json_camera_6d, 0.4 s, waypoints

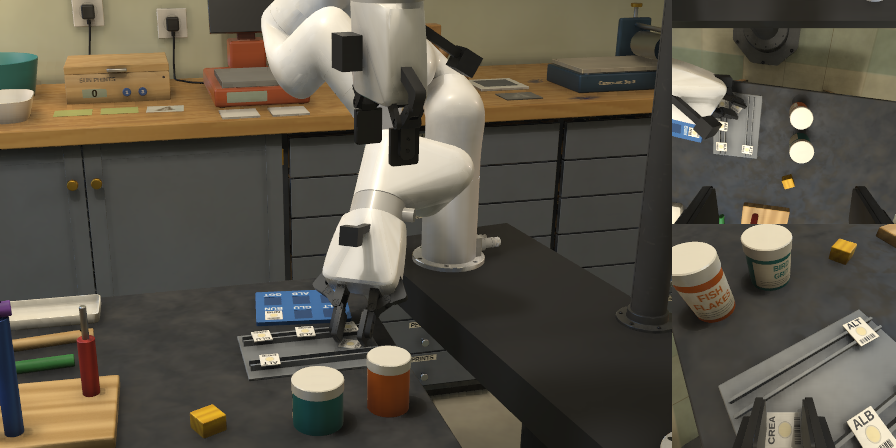R 22 129 1167, -22 89 -41, -95 -10 30, 27. L 53 -88 967, 0 94 33, 34 31 -89, 89. Camera 536, 0 -94 -33
{"right": {"position": [0.022, 0.129, 1.167], "rotation": [-0.222, -0.451, -0.865, -0.950, -0.098, 0.296], "gripper": 0.027}, "left": {"position": [0.053, -0.088, 0.967], "rotation": [0.939, -0.116, 0.323, 0.343, 0.306, -0.888], "gripper": 0.089}}

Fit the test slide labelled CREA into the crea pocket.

{"right": {"position": [0.020, 0.108, 1.171], "rotation": [-0.353, -0.432, -0.830, -0.882, -0.142, 0.449], "gripper": 0.020}, "left": {"position": [0.053, -0.088, 0.967], "rotation": [0.939, -0.116, 0.323, 0.343, 0.306, -0.888], "gripper": 0.089}}
